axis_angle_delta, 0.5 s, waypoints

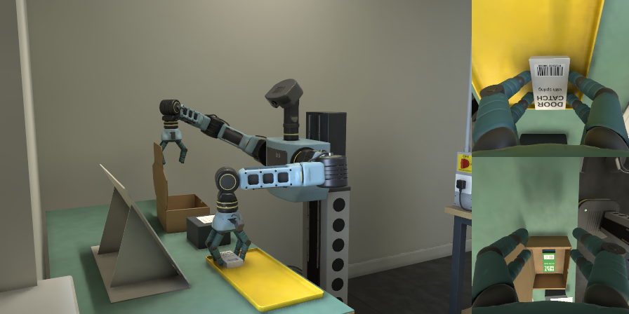R 499 -212 212, -1 0 -100, -100 0 1, 62, tips 19 -39 131, 19 39 131, -19 39 131, -19 -39 131. L 468 450 21, 0 0 -100, 100 9 0, 47, tips 19 31 131, 19 -32 132, -19 -32 132, -19 31 131. Base. Camera 815 1548 456, -32 -94 -13, -95 32 -1

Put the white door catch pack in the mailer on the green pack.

right position: 0.0 0.0 0.0; gripper: 6.2; thumb: 0.0 0.0 0.0; index: 0.0 0.0 0.0; middle: 0.0 0.0 0.0; ring: 0.0 -0.1 0.0
left position: 0.3 -0.2 3.1; gripper: 3.0; thumb: 0.0 -0.7 -0.2; index: 0.0 1.4 -0.3; middle: 0.0 1.3 -0.3; ring: 0.0 -1.2 -0.3
base: 0.0 0.0 0.0
